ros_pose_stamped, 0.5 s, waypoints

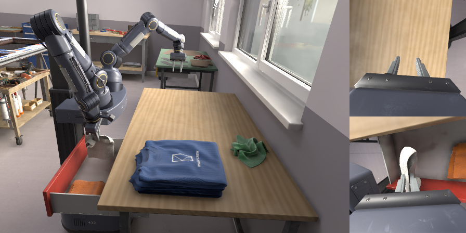R 104 -329 832, 1 33 -94, -2 -94 -33, 12. L 489 376 1011, -1 -42 -91, -100 2 0, 43. Base. Camera 425 -1348 1421, 4 91 -41, 100 -1 7
right_pose: {position: {x: 0.1036, y: -0.3293, z: 0.8320}, orientation: {x: -0.986, y: 0.010, z: -0.001, w: 0.169}}
right_gripper: {position: 0.0121}
left_pose: {position: {x: 0.4890, y: 0.3757, z: 1.0111}, orientation: {x: 0.684, y: -0.698, z: 0.150, w: 0.153}}
left_gripper: {position: 0.0431}
base: {forward: 0.0000, left: 0.0000, turn_left: 0.000}

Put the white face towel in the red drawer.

right_pose: {position: {x: 0.1028, y: -0.3411, z: 0.7923}, orientation: {x: -0.985, y: 0.011, z: 0.000, w: 0.174}}
right_gripper: {position: 0.0072}
left_pose: {position: {x: 0.4888, y: 0.3755, z: 1.0113}, orientation: {x: 0.684, y: -0.698, z: 0.151, w: 0.153}}
base: {forward: 0.0001, left: 0.0000, turn_left: 0.000}
